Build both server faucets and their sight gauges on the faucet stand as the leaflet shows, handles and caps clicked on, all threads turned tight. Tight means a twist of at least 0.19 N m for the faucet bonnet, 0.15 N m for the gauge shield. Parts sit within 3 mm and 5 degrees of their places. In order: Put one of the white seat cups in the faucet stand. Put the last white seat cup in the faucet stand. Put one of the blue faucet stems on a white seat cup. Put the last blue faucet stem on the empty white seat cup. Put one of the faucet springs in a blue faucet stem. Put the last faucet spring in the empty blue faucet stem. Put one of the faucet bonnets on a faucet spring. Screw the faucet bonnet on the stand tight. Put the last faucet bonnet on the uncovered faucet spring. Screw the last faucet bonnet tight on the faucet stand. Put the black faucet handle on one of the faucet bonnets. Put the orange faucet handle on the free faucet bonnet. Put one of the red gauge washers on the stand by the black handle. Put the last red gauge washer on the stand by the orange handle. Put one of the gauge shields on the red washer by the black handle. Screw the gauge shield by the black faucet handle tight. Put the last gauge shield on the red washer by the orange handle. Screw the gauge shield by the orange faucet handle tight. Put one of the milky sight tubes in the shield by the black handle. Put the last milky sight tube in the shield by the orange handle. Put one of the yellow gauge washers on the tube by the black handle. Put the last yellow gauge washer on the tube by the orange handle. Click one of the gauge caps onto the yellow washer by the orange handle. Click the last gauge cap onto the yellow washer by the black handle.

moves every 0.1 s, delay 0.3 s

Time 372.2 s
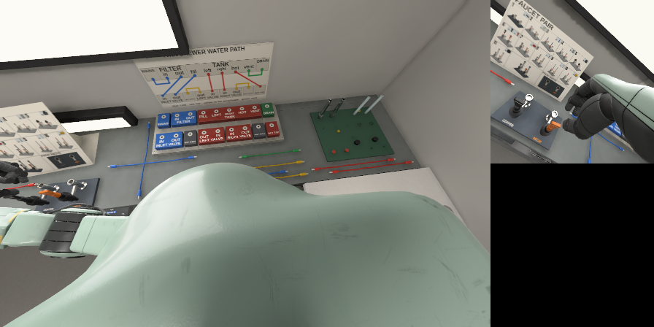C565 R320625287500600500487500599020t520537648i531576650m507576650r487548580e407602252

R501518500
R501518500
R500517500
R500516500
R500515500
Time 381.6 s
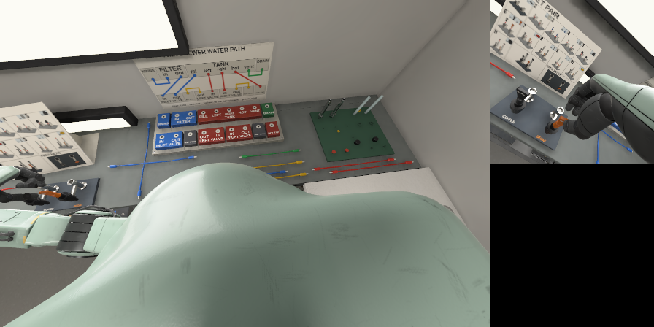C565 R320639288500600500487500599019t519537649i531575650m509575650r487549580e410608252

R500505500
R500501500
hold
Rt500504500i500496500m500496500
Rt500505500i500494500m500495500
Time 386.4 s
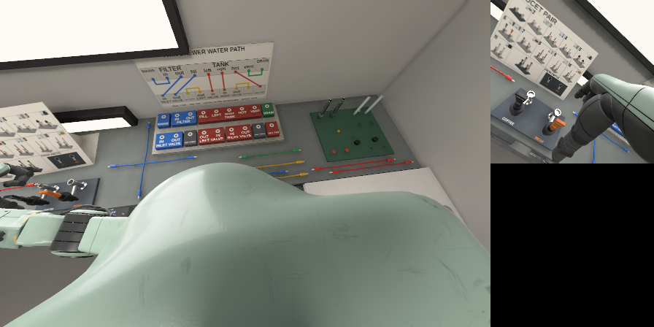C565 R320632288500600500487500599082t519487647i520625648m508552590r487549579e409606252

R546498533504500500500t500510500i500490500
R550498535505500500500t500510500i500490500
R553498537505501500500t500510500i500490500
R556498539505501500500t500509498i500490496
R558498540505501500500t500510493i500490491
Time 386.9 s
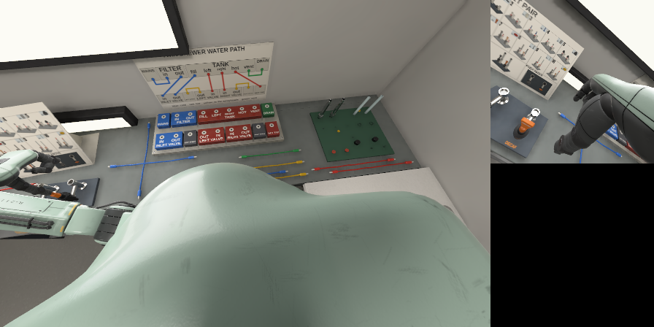C565 R339631301499600506486494599064t520499649i520613650m508552590r487549579e420622257

R558499540506500500500t501511485i501491486
R558499540506500500500t502510482i502491485
R557499540505501499500t502508487i502491490
R558499539505501499500t501508494i502491495
R559499539506501500500t500508498i501492499
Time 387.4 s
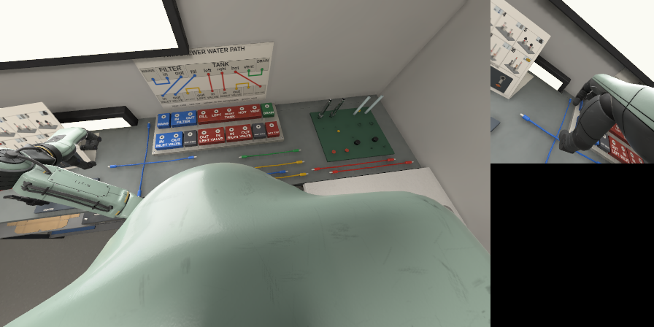C565 R370630322497599515487484598038t520517641i520594640m508552590r487549579e438639265

R559499537506501500500t500508500
R560500535506500500500t500496501i500499500
R561502532506500500500t500497500i500499500
R562502530506501501500t500501500
R562503528506501501500
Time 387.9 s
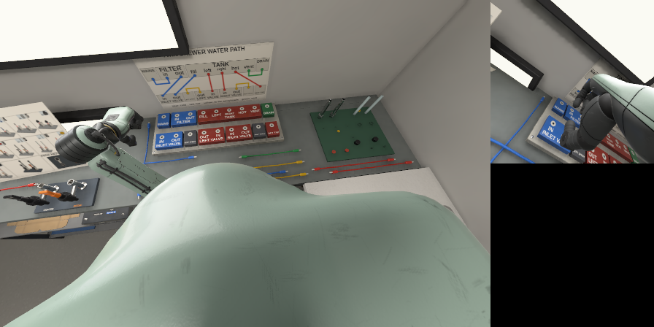C565 R402629343496597525487475596018t522530628i523581630m508552590r487549579e458649272

R562504525506501500500t500505500
R560505522506501500500t500501499i500497499m500500499
R557505519505501500500i500500501m501500500
R555505516505500500500i500499500m501500500
R554506514t500503499i500497499m500500499r500500499
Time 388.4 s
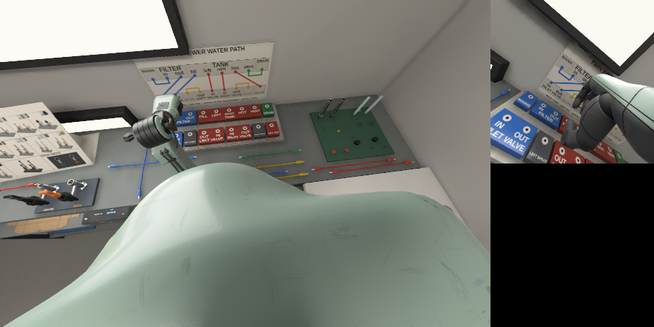C565 R437631359495594535488465593016t522531629i523581630m508552590r487549579e480656271

R554507512502501500500t500502501i500501500m499500500r500500501
R553507511500501500500t500501501r500500501
R552507509497501500500i500502501m500500501
R553508507496501499500
R555509506495501498500
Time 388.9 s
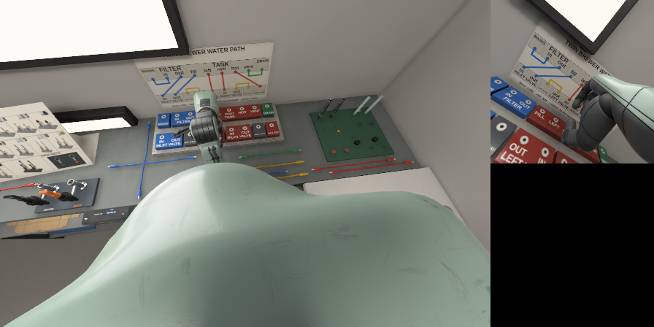C565 R468634368494591541488458590013t522533628i523578630m508552589r487549579e494659264

R556510504495501499500
R558511501495500499500
R561513498494500499500
R563514495494501499500
R565515492495501498500
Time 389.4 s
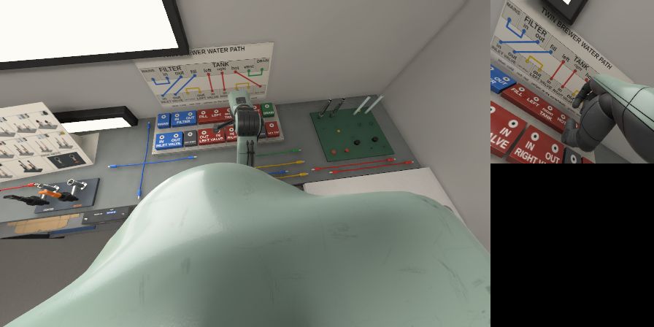C565 R498638371495594535489465593014t522533629i523580631m508552590r487549580e502659267

R565516488494501498500
R565517485494501499500
R564517484494500499500
R564518483494500498500
R565518483494501498500
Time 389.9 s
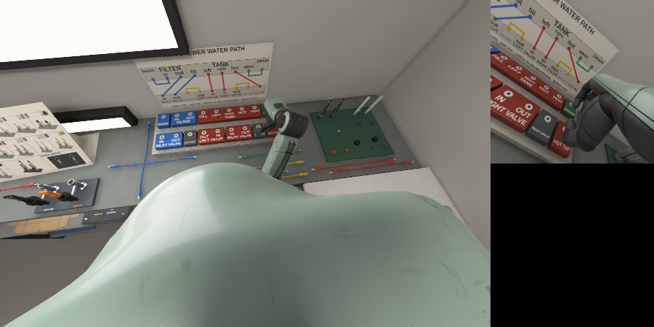C565 R533647367496597524488475596014t522533629i523580631m508552590r487549580e513657270

R564518483494501498500
R563518483494501498500
R563518483494500499500
R560517484494500499500
R555515485495501498500
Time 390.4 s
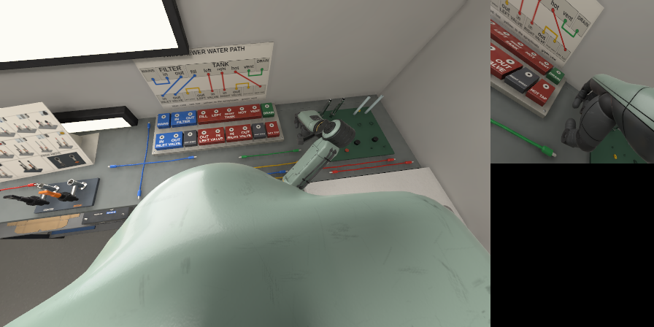C565 R569657356497599514488486598014t522533629i523580631m508552590r487549580e527654271

R549514487495501498500
R544512488496500498500
R537511490497500498500
R530512492497501498500
R520514495
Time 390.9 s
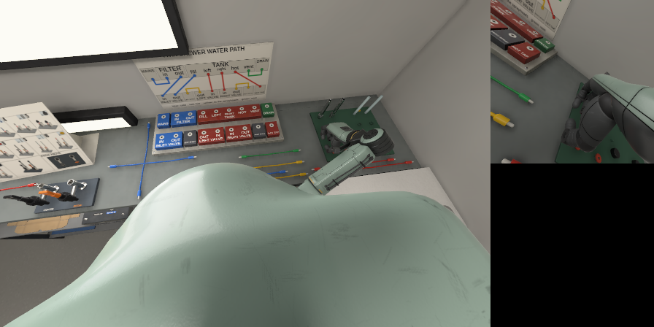C565 R600666347498600504488496599014t522533629i523580631m508552590r487549580e544646274

R509516498499500499500
R502513500
hold
hold
hold
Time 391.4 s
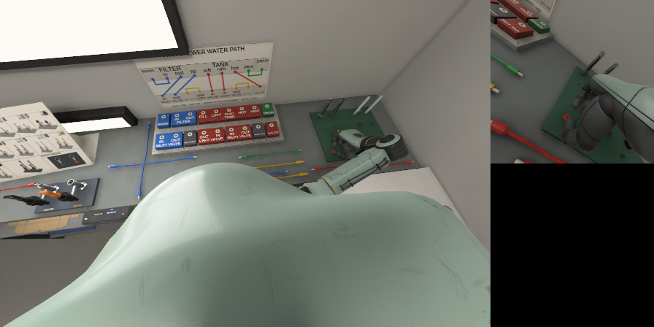C565 R615674343499600500488500599014t522533629i523580631m508552590r487549580e552642274

hold
R499503501500501500500
R499505503500502500500
R500507503
R500507501
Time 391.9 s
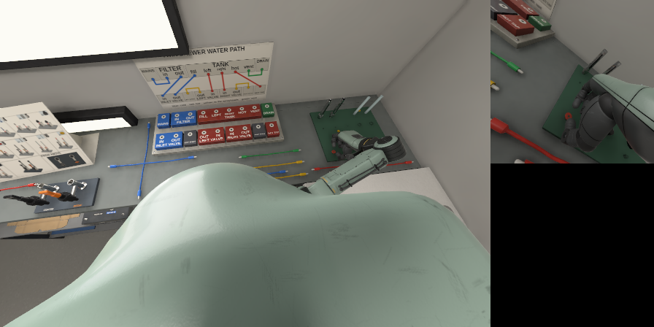C565 R615675343500600500489500599014t522533629i523580631m508552590r487549580e551642274

R500506500
R500504500
R500502500
hold
hold
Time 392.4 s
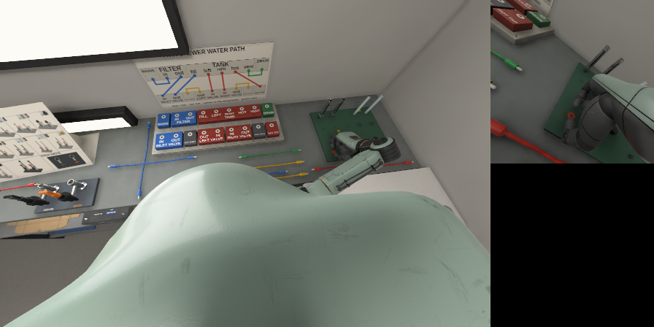C565 R615679344500600500490500600014t522533629i523580631m508552590r487549580e550643274

Rt500504500i500496500
Rt500505500i500495500
Ri500495500
Ri501495500
Rt500501500i501495500
Rt500501500i501495500
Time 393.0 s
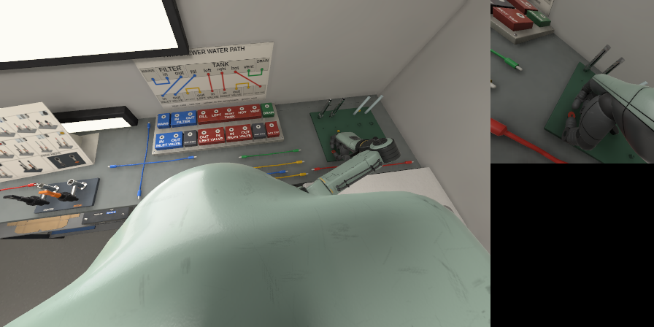C565 R615679344500600500490500600008t522537629i523576631m508552590r487549580e550643274

Rt500502500i500495500
Rt500503500i500495500
Rt500500499i500499499
Ri500498498m500500498r500500498
Rm500500497r500500497
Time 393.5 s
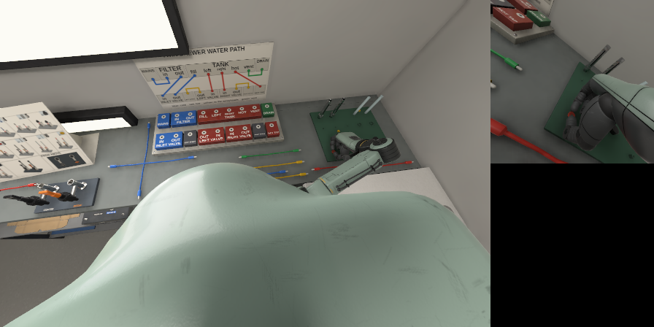C565 R615679344500600500490500600003t522539629i524570631m508552590r487549580e550643274

Rt501503499i501497499m500500497r500500497
Rm500500497r500500498
Rr500500498
Ri500497499
R499499500
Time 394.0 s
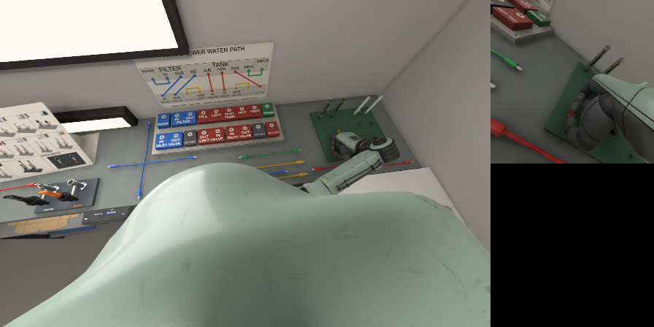C565 R615679344500600500490500600003t522538629i525569631m508552587r487549577e550643274

R499496500
R499493500
R500490500
R493488500501499500500
R480486501501498500500
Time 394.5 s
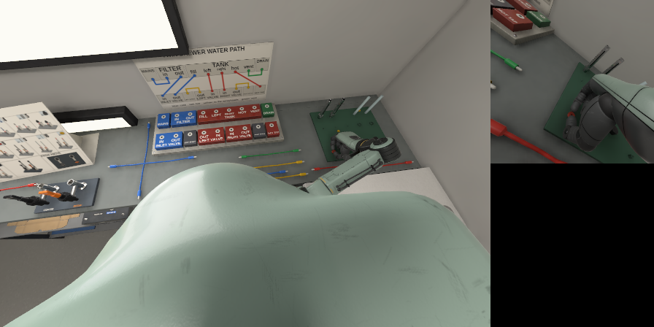C565 R615678344500600500490500600003t522539629i524569632m508552585r487549575e550643274

R465484502502496501500
R452482503503494501500
R445481503503493501500
R441481504503492502500
R439481504503491503500
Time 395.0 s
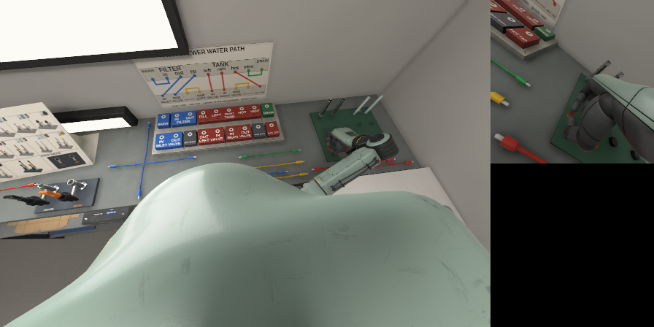C565 R604670345500600503486497599003t523539629i524569632m508552585r487549575e546645273

R438481504503491503500
R438480504503492503500
R437480504503492503500t500502499
R437481503503491502500
R438482503503491502500
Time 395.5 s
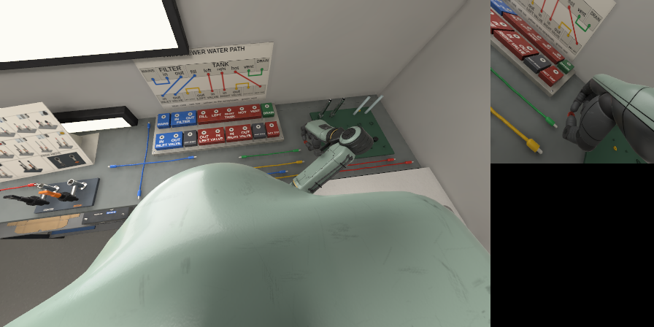C565 R571660347497600508471491595003t523539629i524569632m508552585r487549575e532652271

R438483504503492503500
R437484504504492503500
R436486503504492503500
R436487503503492503500
R436489503503492503500
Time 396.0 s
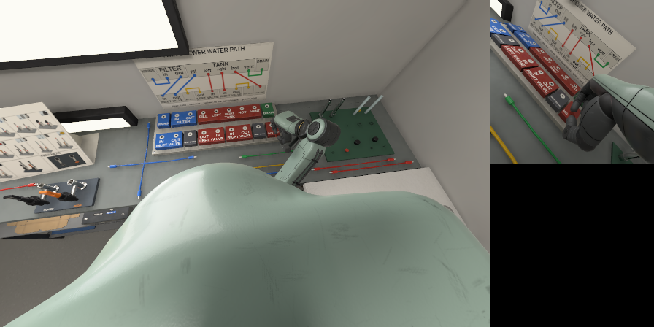C565 R536649350493599514457485589003t522538629i524569632m508552585r487549575e520656269

R436490503504492502500
R436491503503492502500
R437492503501492502500
R438494503500492501500
R439494504500493499500
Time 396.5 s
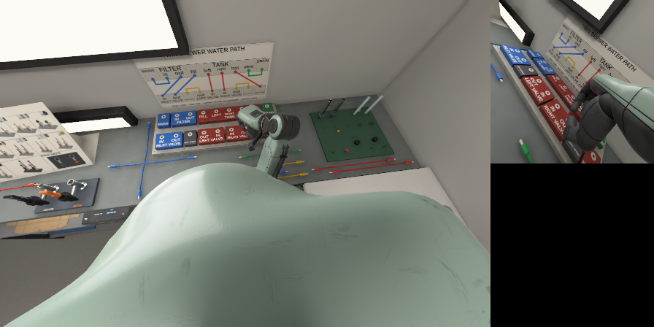C565 R501643352489598518445478581003t522538629i524569632m508552585r487549575e509658267

R440495504499493499500
R439496503499493499500
R439496503499494499500
R437497503498493498500
R435497503498493498500
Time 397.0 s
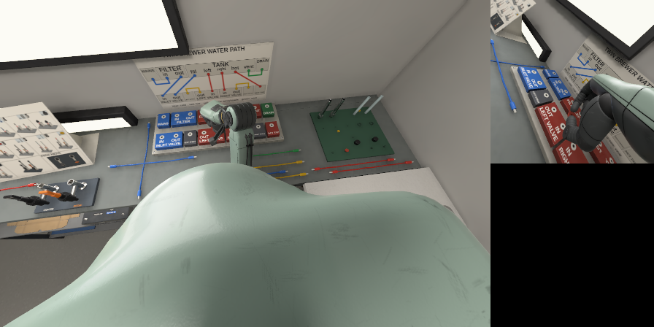C565 R468640353488598515434481573003t522538629i524569632m508552585r487549575e500658273

R433498503499493499500
R433499503499493499500
R433499502498493498500
R433500503498493498500
R433500503499493499500
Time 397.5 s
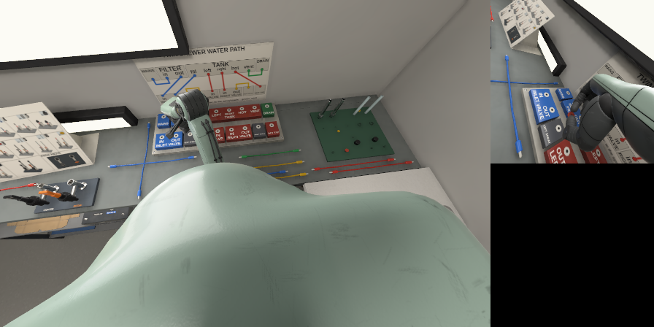C565 R433639355491599510425486564003t522538629i524569632m508552585r487549575e486653282

R433501502499493499500
R433501502499493499500
R433502502499493498500
R435502502499494499500
R437502502499494499500
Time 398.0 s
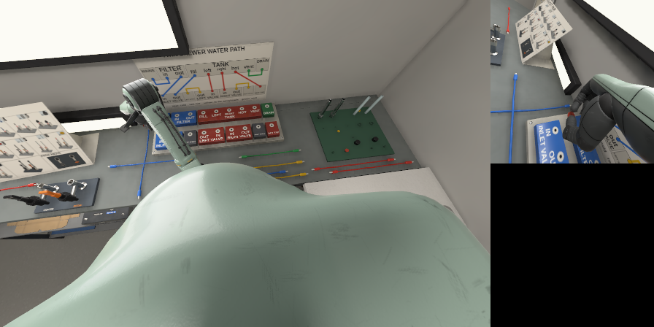C565 R397639356495600505416493554003t522538629i524569632m508552585r487549575e467645291

R442501502499494499500
R447501502500495499500
R454501502500496500500
R460501501500496500500
R466501501500496500500
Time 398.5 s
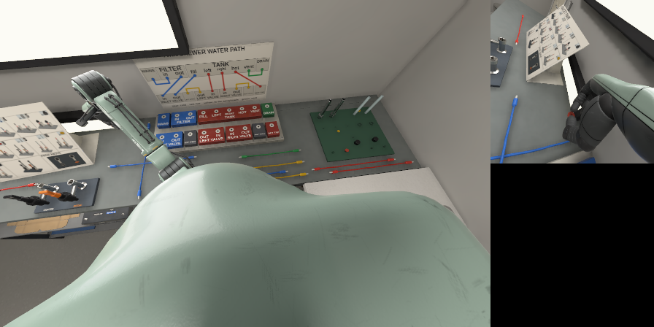C565 R364640357499600501410499544003t522538629i524569632m508552585r487549575e447631297

R472500501500497500500
R484500501
hold
hold
hold
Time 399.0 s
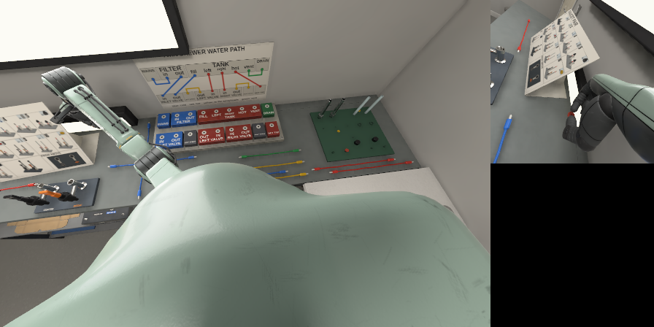C565 R345640357501600500408501538003t522538629i524569632m508552585r487549575e435617300

hold
hold
R499501501
hold
hold
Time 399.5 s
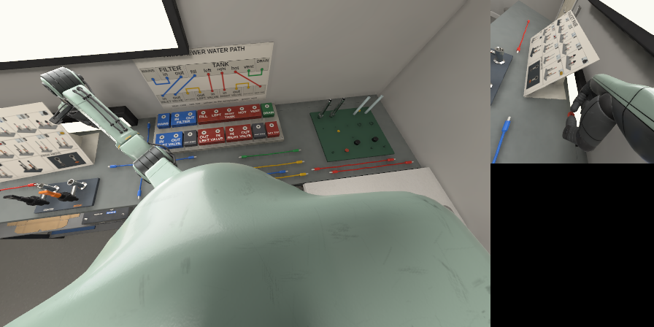C565 R344641358500600500408500538003t522538629i524569632m508552585r487549575e435617300

hold
B501500503
B502500512
B504500525
R499500499 B506500537
R498500498 B508500546
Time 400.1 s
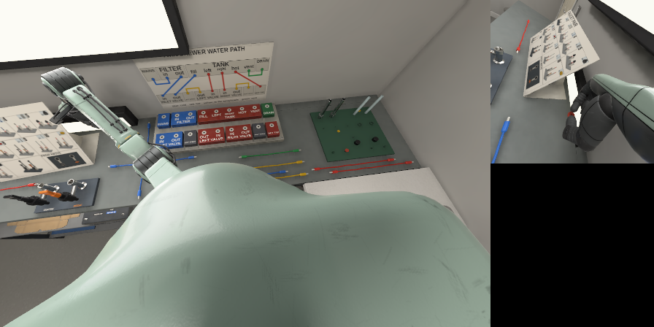C565 R344641358500600500408500538003t522538629i524569632m508552585r487549575e434616300

B509500553
B510501558
R500500500 B510501558
B509501555
B508500549
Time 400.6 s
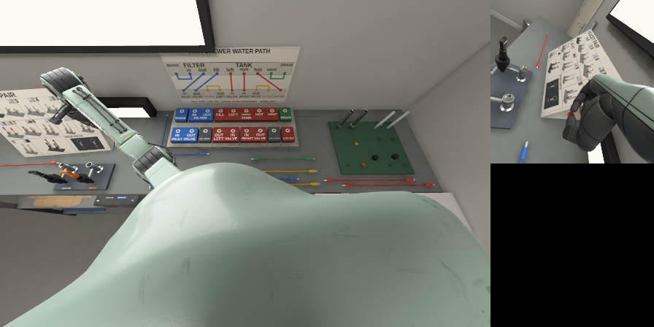C565 R344641358500600500408500538003t522538629i524569632m508552585r487549575e435616300

B507500542
B505500532
B503500520
R501499501 B502500507
R502499502
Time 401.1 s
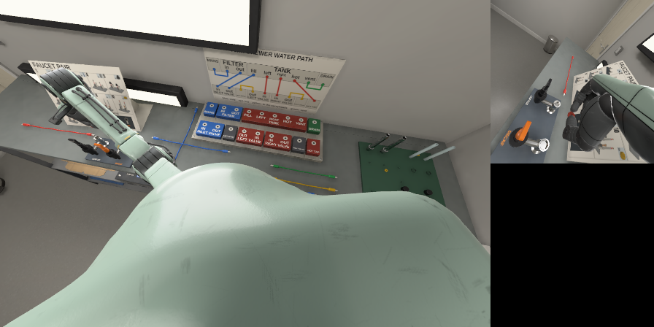C565 R344641358501600500408500538003t522538629i524569632m508552585r487549575e435616300

hold
R501500500
hold
hold
hold
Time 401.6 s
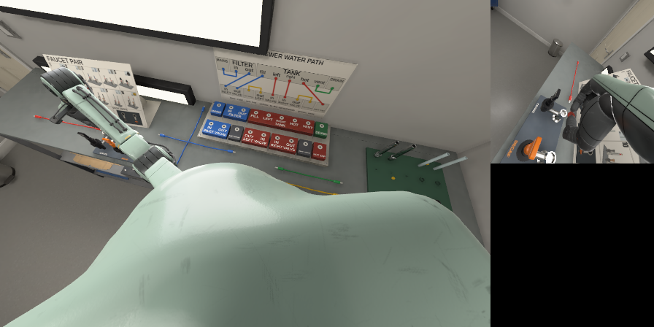C565 R344641358500600500408500538003t522538629i524569632m508552585r487549575e434616300

hold
R494510505
R487521509
R484527512
R482529514
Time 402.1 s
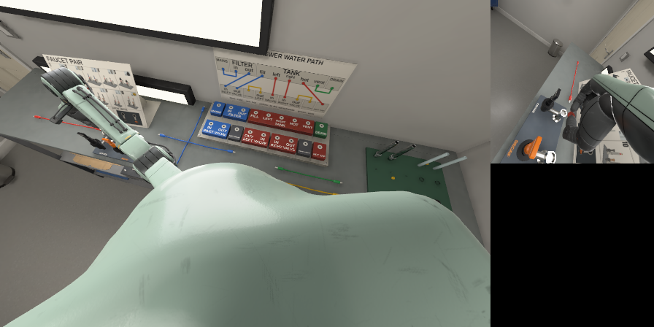C565 R344641358500600500408500538003t522538629i524569632m508552585r487549575e435616300

R483529513500500501500
R486526511
R490522508500500501500
R494518505
R497511502
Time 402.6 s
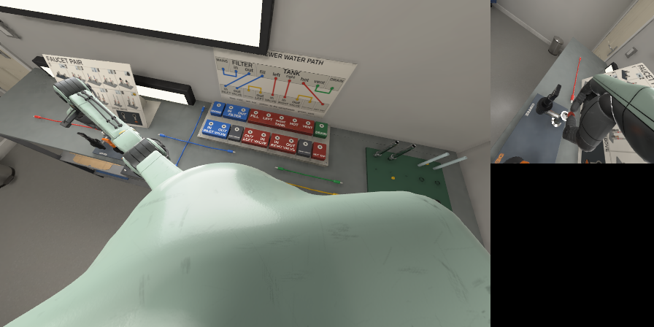C565 R336655364501600499407501538003t522538629i524569632m508552585r487549575e431608303

hold
R500500500
R500500500
hold
R499502501
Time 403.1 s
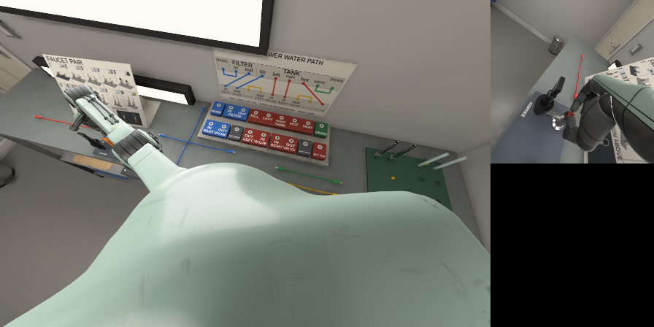C565 R333663367500600499407501538003t522538629i524569632m508552585r487549575e428602305

R499503501501500501500
R500504501
R500506500
R500505500
hold
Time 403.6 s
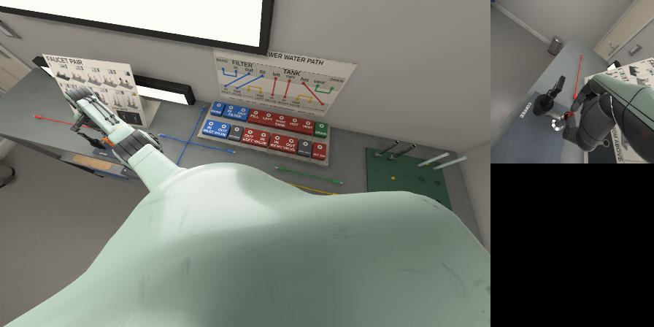C565 R333664367499600500407499538003t522538629i524569632m508552585r487549575e428602305

hold
hold
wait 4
Rt500501500i501498499
Rt500501500i500499500
Rt500499500i500501500
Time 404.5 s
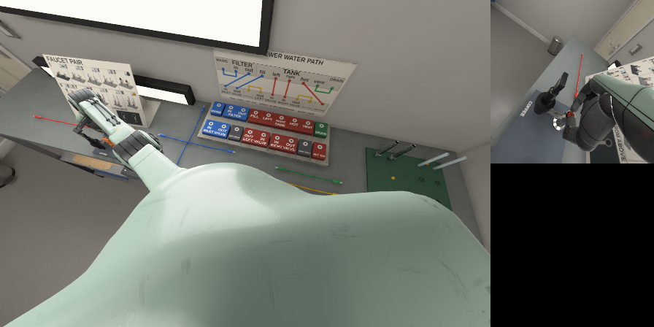C565 R332666367499600500407499538003t522538629i524569631m508552585r487549575e429603305

hold
Rt500498500i500502500
Rt500498500i499502500
Rt500496500i499505500
Rt500497500
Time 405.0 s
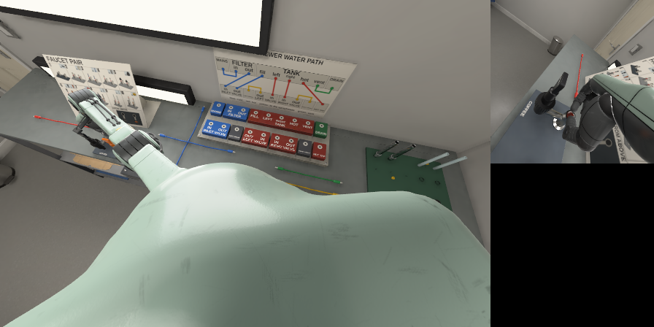C565 R332666367499600500407499538004t522537629i524570631m508552585r487549575e429603305

Rt500499500i499505500m500500502r500500502
Rt500502500i500502500m500500503r500500503
R500498499i500501499r500500503
R500495499t500502500m500500502r500500502
R500491500m500500502
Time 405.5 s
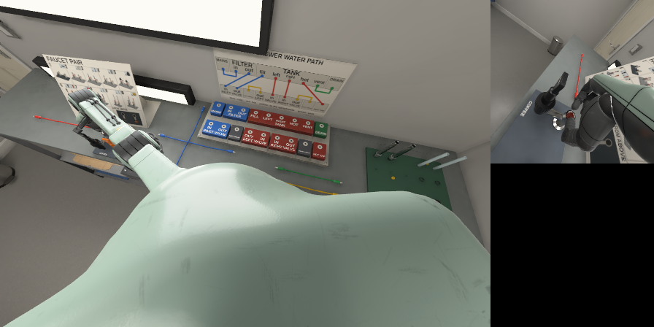C565 R333666367499600500407499538011t522534629i523576631m508552586r487549576e429603305

R500487501r500500501
R502487500
R504489498
R505493498
hold
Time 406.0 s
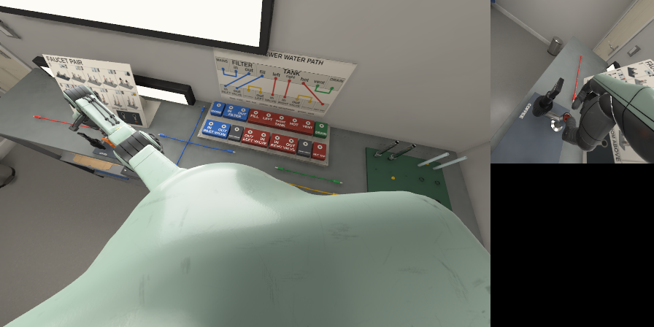C565 R333661367499600500407499538008t522536629i524576630m508552589r487549579e429603305

hold
hold
R511497499500503500500t500498500i500502500
R522494499500506500500t500496500i500504500
R531495499499508500500
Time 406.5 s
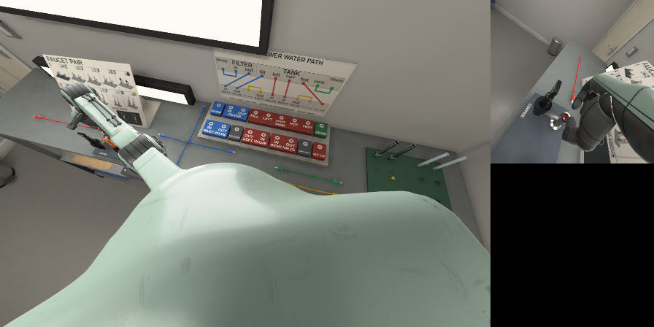C565 R334659366499600500407499538008t522537629i524576630m508552589r487549579e430606304

R535497498499509500500
R538500498500511499500
R543500498500512499500
R549499498499513499500
R553499497499514499500
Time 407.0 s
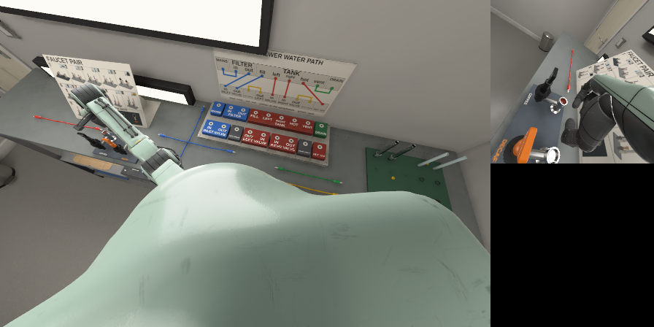C565 R348657365499600500413499550014t522533629i524580630m508552589r487549579e438620300

R559499498499516499500
R565499497499518499500
R570499497500520499500
R574499496499521499500
R577499497499521499500
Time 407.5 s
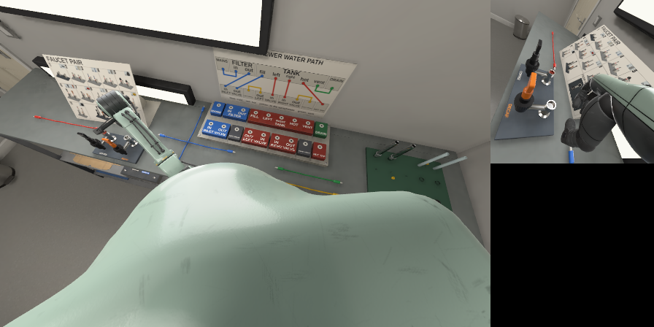C565 R377656364498600500430499572014t522533629i524580630m508552590r487549579e453638292

R577498497499521498500
R577498497499521498500
R577499496499521498500
R577499496499521498500
R577499495499522499500
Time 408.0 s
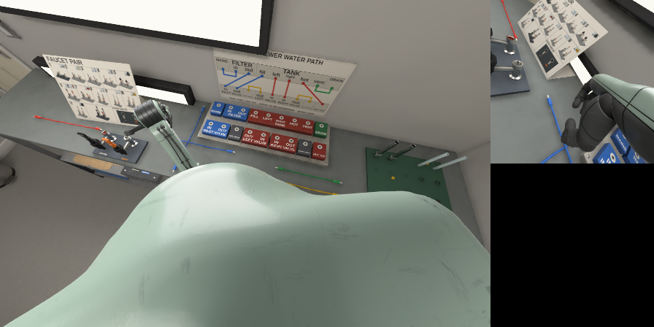C565 R418655362498600501463499593014t522533629i524580630m508552590r487549579e472651281

R577499494499522499500
R577500493499522498500
R577500492500523498500
R577500490500523498500
R576501489499523499500
